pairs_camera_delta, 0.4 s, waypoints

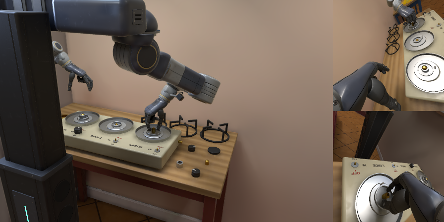R -58 78 1215, -2 93 37, -91 13 -39, 13, tips 15 27 125, 15 67 126, 7 43 74, -10 40 66, -22 39 60. L -474 -122 1422, -3 93 37, -99 3 -15, 93, tips 15 7 124, 24 -101 125, 6 -101 126, -10 -40 66, -21 -39 59. Base. Camera 637, 3 -93 -37

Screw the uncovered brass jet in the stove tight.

R: position x=-1 y=-1 z=+0 rotation rx=+1.4 ry=-39.9 rz=-15.9 grip=-1 thumb thumb_x=+0 thumb_y=+1 thumb_z=+0 index index_x=+0 index_y=-1 index_z=+0 middle middle_x=+0 middle_y=+0 middle_z=+0 ring ring_x=+0 ring_y=+0 ring_z=+0 little little_x=+1 little_y=+0 little_z=-1 | L: position x=+0 y=+0 z=+0 thumb thumb_x=+0 thumb_y=+0 thumb_z=+0 index index_x=+0 index_y=+0 index_z=+0 middle middle_x=+0 middle_y=+0 middle_z=+0 ring ring_x=+0 ring_y=+0 ring_z=+0 little little_x=+0 little_y=+0 little_z=-1 | base forward=+0 left=+0 turn_left=+0.0
